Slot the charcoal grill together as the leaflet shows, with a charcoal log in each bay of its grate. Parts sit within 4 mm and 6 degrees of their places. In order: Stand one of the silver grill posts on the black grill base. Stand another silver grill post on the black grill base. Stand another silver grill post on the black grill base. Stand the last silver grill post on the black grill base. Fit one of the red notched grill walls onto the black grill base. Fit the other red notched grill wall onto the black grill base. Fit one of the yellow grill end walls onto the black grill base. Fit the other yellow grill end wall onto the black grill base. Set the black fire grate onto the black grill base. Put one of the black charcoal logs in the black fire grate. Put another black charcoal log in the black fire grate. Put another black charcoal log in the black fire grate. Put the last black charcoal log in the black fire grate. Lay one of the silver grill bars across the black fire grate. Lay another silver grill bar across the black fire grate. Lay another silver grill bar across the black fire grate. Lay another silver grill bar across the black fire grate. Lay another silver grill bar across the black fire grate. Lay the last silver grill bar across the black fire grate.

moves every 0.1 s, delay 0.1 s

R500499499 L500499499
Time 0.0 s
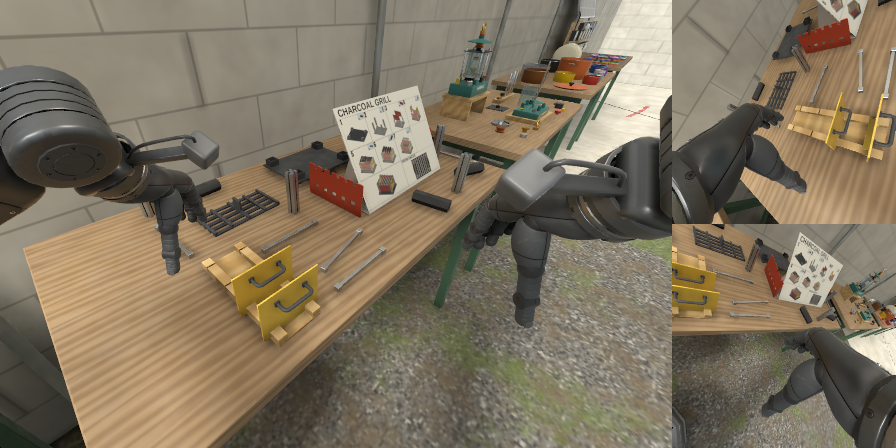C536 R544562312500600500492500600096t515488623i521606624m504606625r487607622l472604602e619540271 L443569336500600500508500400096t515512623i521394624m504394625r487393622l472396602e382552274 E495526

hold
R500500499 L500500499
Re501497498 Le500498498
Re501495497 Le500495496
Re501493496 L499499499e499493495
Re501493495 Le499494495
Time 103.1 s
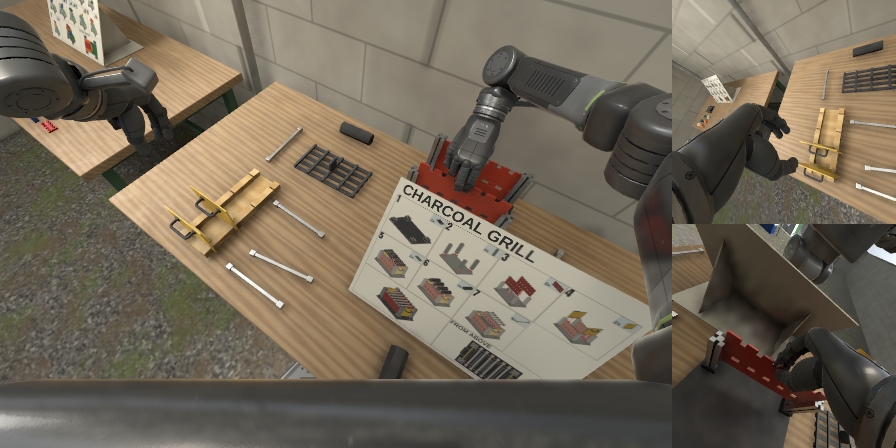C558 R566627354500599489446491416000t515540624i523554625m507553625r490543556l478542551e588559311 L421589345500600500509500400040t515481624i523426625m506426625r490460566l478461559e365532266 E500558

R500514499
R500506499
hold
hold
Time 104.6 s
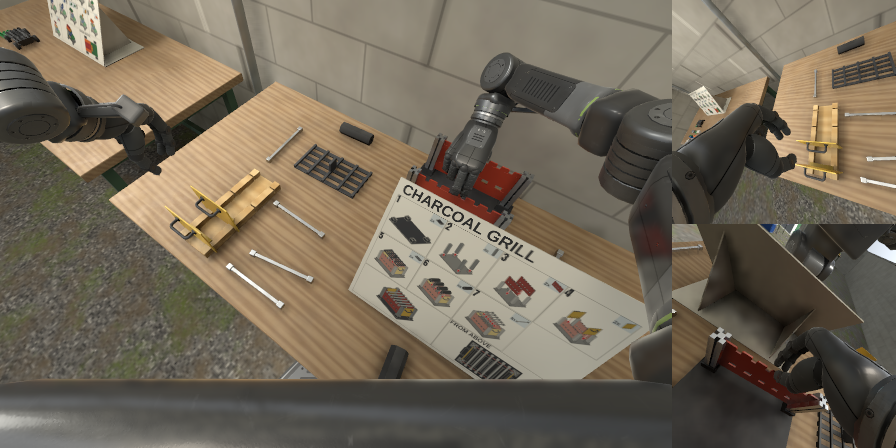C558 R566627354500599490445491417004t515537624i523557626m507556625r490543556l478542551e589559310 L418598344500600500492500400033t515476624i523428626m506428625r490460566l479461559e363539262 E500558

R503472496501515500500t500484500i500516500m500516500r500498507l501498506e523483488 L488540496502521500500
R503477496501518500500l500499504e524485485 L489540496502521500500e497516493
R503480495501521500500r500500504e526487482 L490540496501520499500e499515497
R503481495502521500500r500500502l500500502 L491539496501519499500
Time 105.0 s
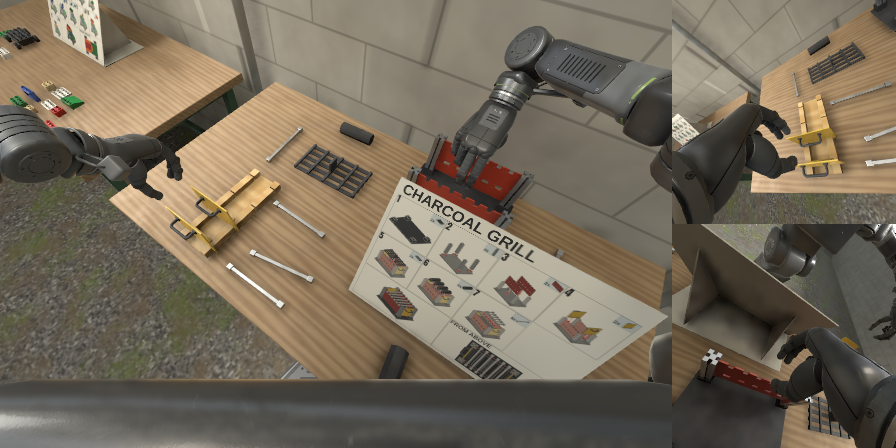C558 R566616353499600492431493428035t515522625i523573626m507572625r490541563l479540556e598552306 L413614343501600503464503407036t515478625i523428626m506427626r490460566l479460560e361545257 E500558

R504481495502521500500r500500502 L492536497501517500500
R504482495502521500500 L494534498502514500500
R504482495501521500500r500500502l500500501 L496527498501509500500
R503481495501521500500 L498519498
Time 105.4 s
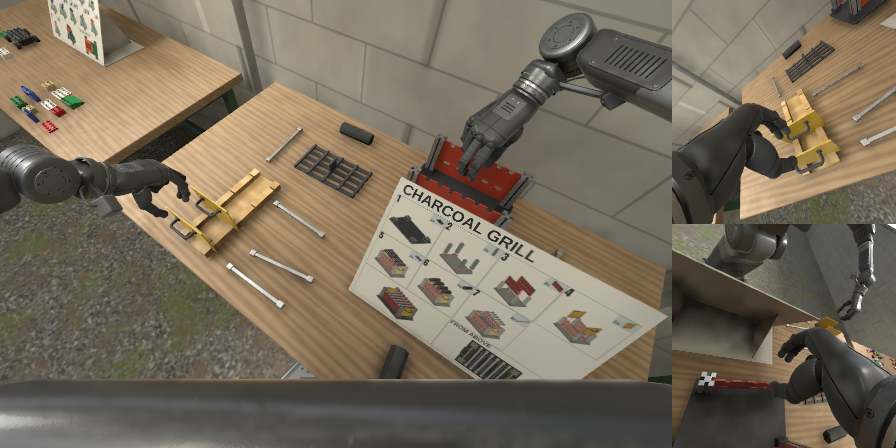C558 R567609351497600495413495451040t515519624i523574626m507574625r490541565l478540558e609549298 L410629343503600503444504417036t515478625i523427626m506427626r490460566l479460560e361549260 E500558

R503481494501521499500 L500510499500502500500
R504481494501520499500l501500501e518488477 L501504499
R504482494501520499500 L500501499
R504482494502521499500
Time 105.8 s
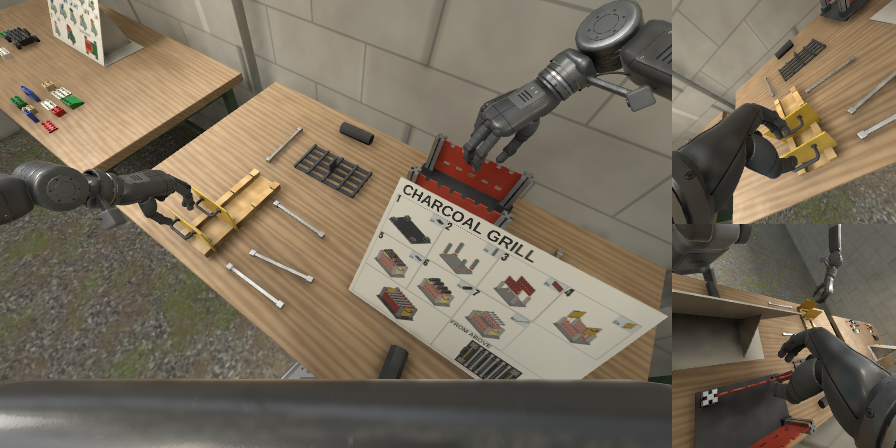C558 R568602350497600497403497477040t515519624i523574626m507574625r490541566l478539559e616545289 L409635342503600503441504420036t515478625i523427626m506427626r490460566l479460560e362550262 E500558

R503482493501521499500
R504482493501521499500
R504482493501520499500
R504483493501520499500
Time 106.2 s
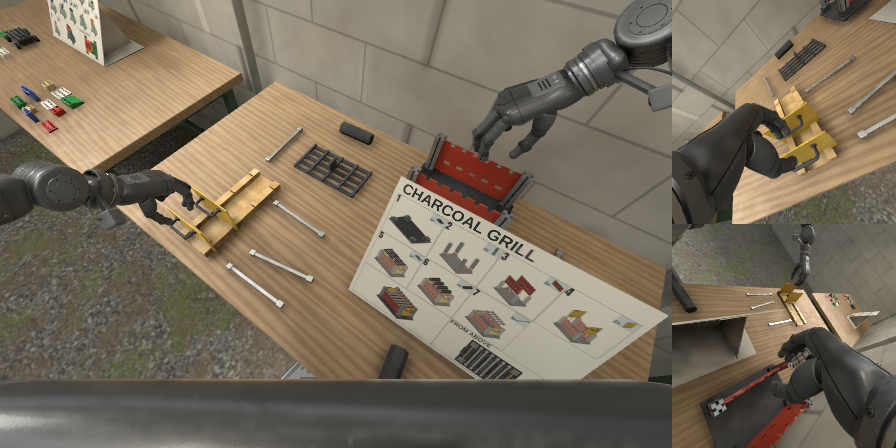C558 R570595348498600499400499506040t515519624i523574626m507574625r490541566l479539560e623542279 L409635342503600503441504420036t515478625i523427626m506427626r490460566l479460560e362550262 E500558

R504486494501517499500
R503489495500513499500
R502493496500508500500
R501496498500504500500
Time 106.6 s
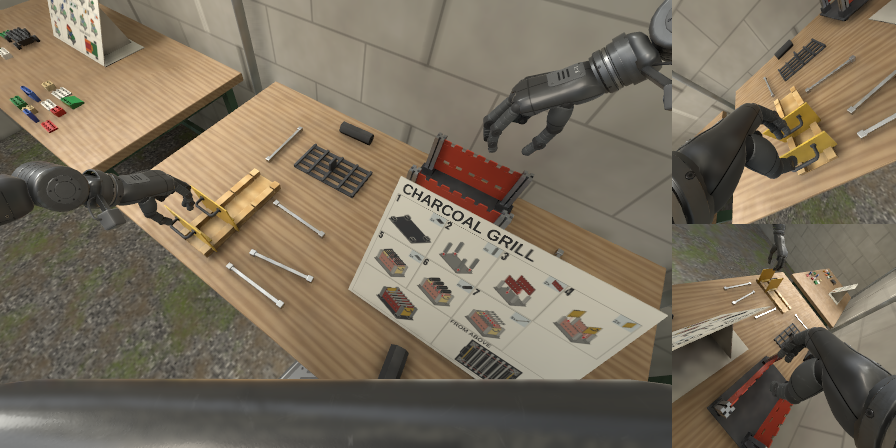C558 R571589346500600500404500529040t515519624i523574626m507574625r490541566l479539560e626541272 L409635343503600503441504420036t515478625i523427626m506427626r490460566l479460560e362550262 E500558

R501498499
hold
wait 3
R500500500
hold
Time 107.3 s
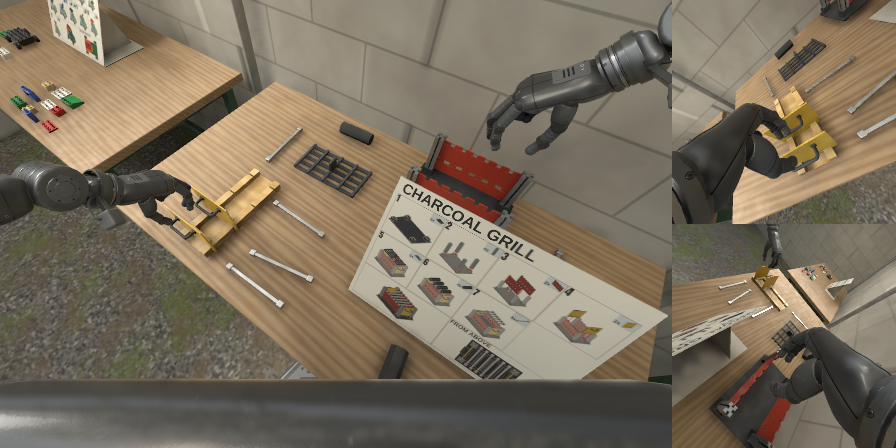C558 R572588345500600500405500532040t515519624i523574626m507574625r490541566l479539560e627541270 L409635342503600503441504420036t515478625i523427626m506427626r490460566l479460560e362550262 E500558

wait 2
L500500499t500494500i500507500m500506500
L500502499i500512500m500512500
L500508499501500501500t500494500i500506500
L500514500t500494500i500506500m500506500
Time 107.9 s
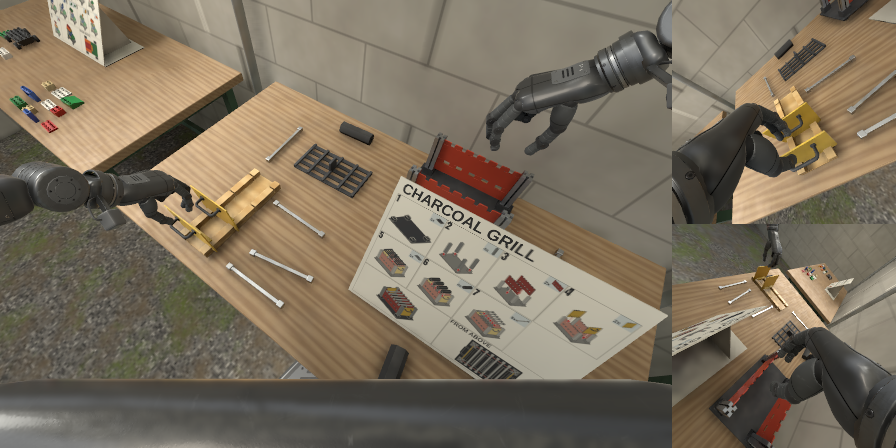C558 R572589346500600500405500532040t515519624i523574626m507574625r490541567l479539560e627541271 L409635342503600503441504420026t515474625i524433626m506433626r490460566l479460560e362551262 E500558

L500517499t500495500
L500517499t500497499i500504499m500502499
L499512499t500498500i500501500m500500499
L500506500501499500500t500499500
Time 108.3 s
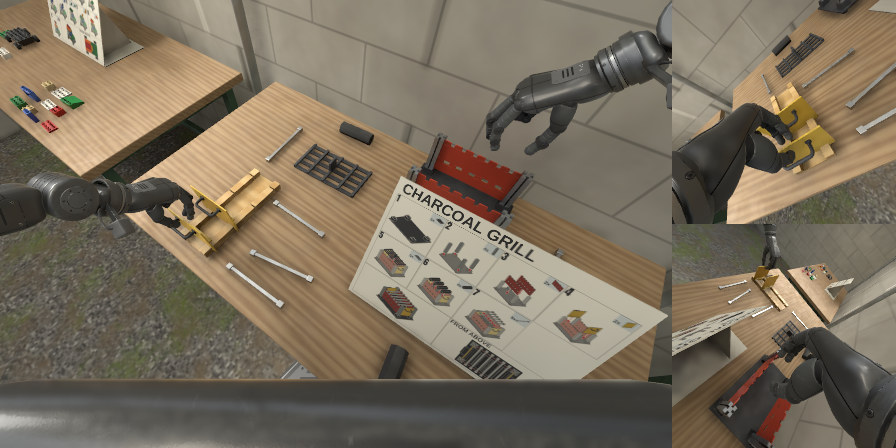C558 R572589346500600500405500532040t515519624i523574626m507574625r490541566l479539560e627541271 L409642342502600504440504420014t515468625i524439626m506439626r490460566l479460560e363552264 E500558

L500502500i500499500m500499500
hold
hold
hold
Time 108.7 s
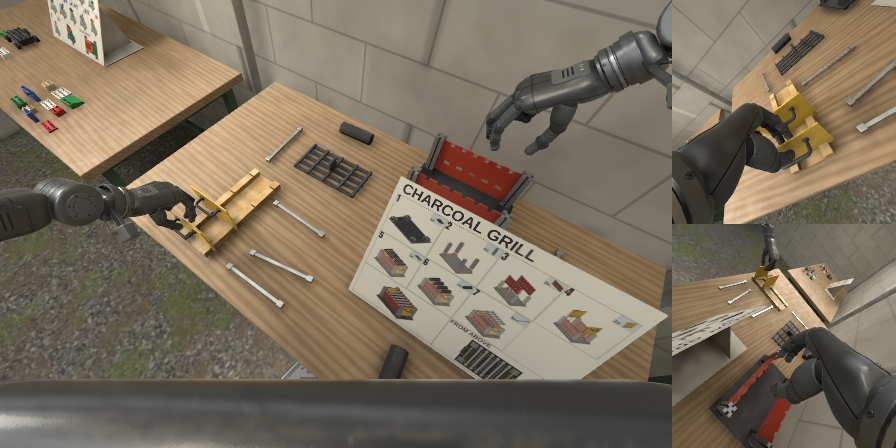C558 R572589346500600500405500532040t515519624i523574626m507574625r490541567l479539560e627541271 L409644342502600505441505419014t515468625i523439625m506439625r490460566l479460560e363553265 E500558

hold
hold
L501498500
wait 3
Lt500494500i500505500m500504501
L500499499
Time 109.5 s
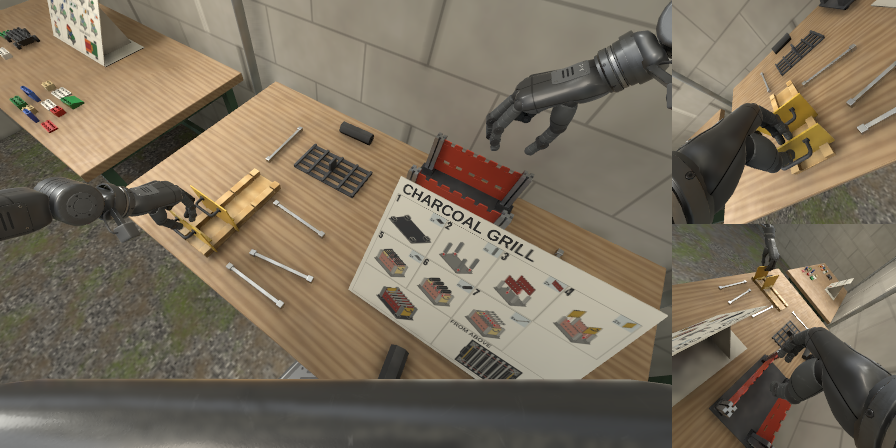C558 R572589346500600500405500532040t515519624i523574626m507574625r490541566l479539560e627541271 L409644343502600505441505419014t515468625i523439625m506439625r490460566l479460560e363553265 E500558

Lt500494500i500505500m500505500
Lt500494500i500505500m500506500
Lt500494500i500505500m500506500
Lt500498500m500503500
